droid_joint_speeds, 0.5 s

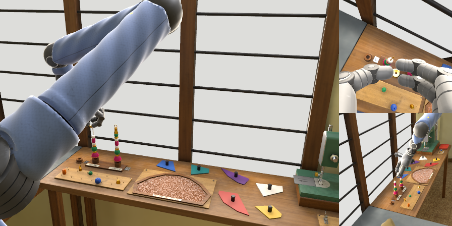R joints 126 25 -116 120 -69 -7 -106, 758 -61 1004, 49 -3 -87, 28 -94 19, 5, tips 0 -15 159, 15 9 159, -15 15 161. Torso joints 573. Camera -344 -691 1493, 91 24 -33, 25 -97 1

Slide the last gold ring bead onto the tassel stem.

[-0.02, 0.00, 0.00, -0.02, 0.02, -0.04, -0.01, 0.99, 0.000, 0.000, 0.000, 0.000, 0.000, 0.000, 0.000, 0.000, 0.000, 0.000]
